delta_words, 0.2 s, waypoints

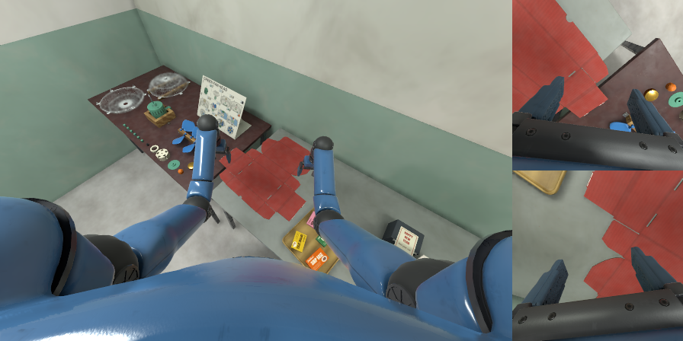R 275 758 466, 0 100 0, -100 0 7, 94. L -183 675 497, 0 100 0, -100 0 7, 94. Base. Camera 911, 0 84 54, 100 0 0

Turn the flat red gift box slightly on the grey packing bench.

R down 1 away 1 L down 1 away 1 tipaway 0 B530532466
